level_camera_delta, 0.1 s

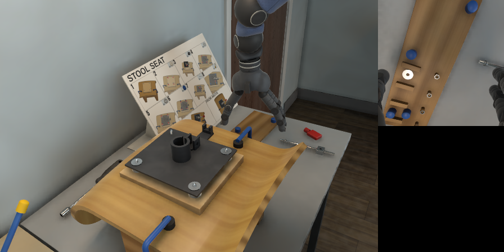R 165 553 865, 8 100 -3, 93 -9 -35, 152, tips 0 -92 176, 15 90 178, -15 91 178. Base. Camera 625, -4 54 84, 100 7 0

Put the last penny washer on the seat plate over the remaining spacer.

R503499497500500499500t500500500i500500500m500500500
